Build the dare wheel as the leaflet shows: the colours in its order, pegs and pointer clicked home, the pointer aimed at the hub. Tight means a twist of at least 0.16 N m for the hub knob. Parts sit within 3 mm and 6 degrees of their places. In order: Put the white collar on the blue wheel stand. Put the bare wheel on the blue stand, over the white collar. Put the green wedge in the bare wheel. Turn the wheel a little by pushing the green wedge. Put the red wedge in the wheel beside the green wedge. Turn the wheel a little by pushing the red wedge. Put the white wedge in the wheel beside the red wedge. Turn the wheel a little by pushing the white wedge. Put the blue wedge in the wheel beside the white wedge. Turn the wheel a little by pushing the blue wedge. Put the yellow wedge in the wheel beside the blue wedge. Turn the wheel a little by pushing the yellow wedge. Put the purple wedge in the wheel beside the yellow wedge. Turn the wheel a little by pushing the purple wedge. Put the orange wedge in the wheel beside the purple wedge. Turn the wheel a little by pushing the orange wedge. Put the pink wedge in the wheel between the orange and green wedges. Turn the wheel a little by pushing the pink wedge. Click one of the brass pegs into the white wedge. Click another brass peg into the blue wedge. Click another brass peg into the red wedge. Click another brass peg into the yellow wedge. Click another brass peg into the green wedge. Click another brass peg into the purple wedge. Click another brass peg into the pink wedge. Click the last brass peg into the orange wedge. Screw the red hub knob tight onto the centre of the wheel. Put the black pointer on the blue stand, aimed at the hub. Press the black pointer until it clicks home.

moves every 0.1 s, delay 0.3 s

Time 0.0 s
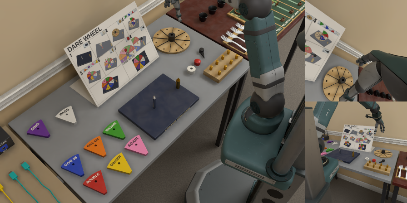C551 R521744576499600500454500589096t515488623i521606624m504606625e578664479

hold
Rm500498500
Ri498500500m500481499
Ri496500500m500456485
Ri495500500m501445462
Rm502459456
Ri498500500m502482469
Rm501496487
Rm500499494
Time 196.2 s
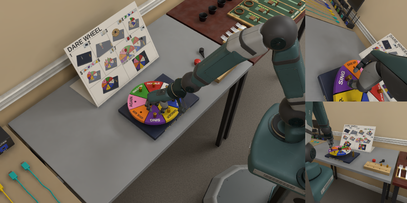C551 R501776463492600502404491528018t514523624i515570625m507542567e590659441

R540500547500514500500m500500502
R541503549500515499500m500500502
R542504549500515499500
R543504550501516500500
R543503550501516500500
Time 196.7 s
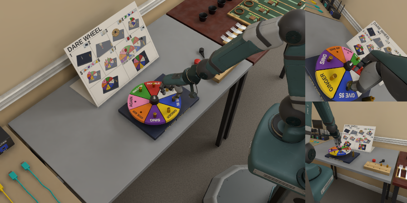C551 R519773483492600504413491548020t514522624i515571625m506543573e600655444

R543503550501516499500
R543503550500516499500
R543504550500516499500
R544504550501516500500
R544503550501515500500
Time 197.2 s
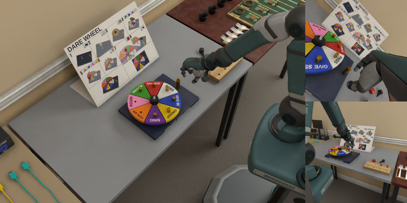C551 R541775508494600506431491572020t514522624i515571625m506543574e605655449

R544503550501515499500
R544504550501514499500
R544505549501514499500
R543508546501513500500
R539513542500511500500
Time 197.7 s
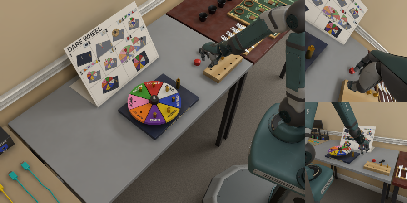C551 R563776534496600507454492588020t514522624i515571625m506543574e608658459

R530516532500508499500
R519515520501505500500
R510509509501502500500
hold
hold
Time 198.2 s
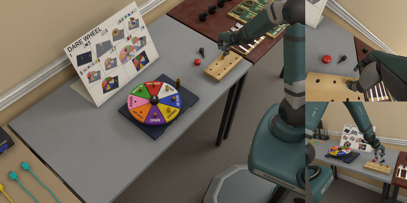C551 R581782554497600508472492596020t514522624i515571625m506543574e609663472

hold
hold
hold
R500510500t501504500i500495500
R500519500
R500521501i500495500
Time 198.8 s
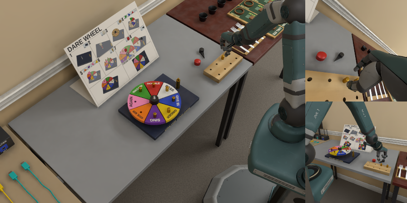C551 R582784555498600508473491596020t514522624i515571625m506543574e610664473

R501518500t500503501i500495500
R501510500i500495500
R500503500t500503500i500495500
Rt500505500i500495500
Rt500505500i500495500
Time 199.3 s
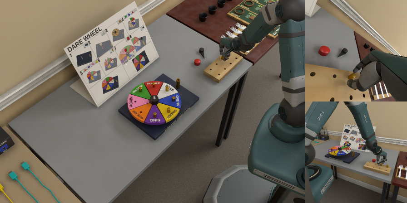C551 R582793555498600508473491596011t515527625i516563626m506543574e608668480

Rt500505500i501494500
Rt500505500i501494500
Rt500503499i501497499
Rt500508498i501492497m500500498
Rt501513495i502487494m500500497
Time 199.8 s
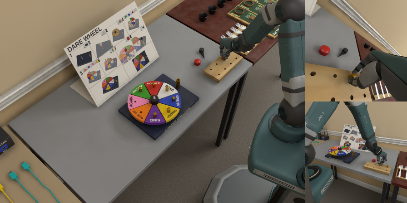C551 R582793555498600509473491596003t515532625i516558626m506543574e608668480

Rt501515495i502485494m500500497
R500499500t502515495i503485494m500500497
R500491500m500500497
R499480499m500500497
R497465497500499500500m500500497
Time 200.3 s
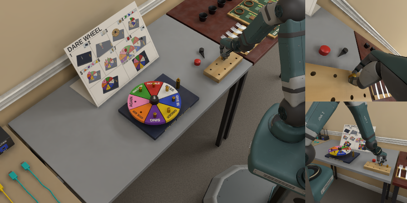C551 R582793555498600508473491596002t515533624i516557625m506543571e608668480

R492454494500498500500
R481456486500495500500m500500497
R469467478500492500500
R459482472500489500500m500500497
R453494467499487500500
